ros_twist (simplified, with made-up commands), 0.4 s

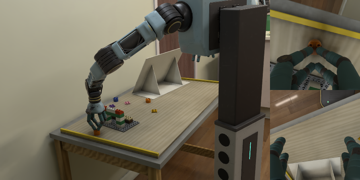R 353 -298 1048, 0 0 -100, 0 100 0, 112, tips 19 -66 131, 19 66 131, -19 66 131, -19 -66 131. L 444 392 810, 0 1 -100, 83 56 0, 5, tips 18 10 132, 19 -11 132, -19 -6 131, -19 6 130. Base. Camera -807 1046 1465, 77 -55 -32, -60 -80 -7

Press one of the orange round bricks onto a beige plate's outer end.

right_twist: {linear: {x: 0.001, y: 0.001, z: 0.000}, angular: {x: 0.00, y: 0.00, z: 0.00}}
right_gripper: {position: 0.112}
right_thumb: {thumb_x: 0.000, thumb_y: 0.000, thumb_z: 0.000}
right_index: {index_x: 0.000, index_y: 0.000, index_z: 0.000}
right_middle: {middle_x: 0.000, middle_y: 0.000, middle_z: 0.000}
right_ring: {ring_x: 0.000, ring_y: 0.000, ring_z: 0.000}
left_twist: {linear: {x: -0.002, y: -0.036, z: 0.159}, angular: {x: 0.01, y: 0.00, z: -0.15}}
left_gripper: {position: 0.000}
left_thumb: {thumb_x: 0.000, thumb_y: -0.002, thumb_z: -0.002}
left_index: {index_x: 0.000, index_y: 0.004, index_z: -0.002}
left_middle: {middle_x: 0.000, middle_y: 0.003, middle_z: -0.002}
left_ring: {ring_x: 0.000, ring_y: -0.004, ring_z: -0.003}
cmd_vel: {linear: {x: 0.000, y: 0.000}, angular: {z: 0.000}}
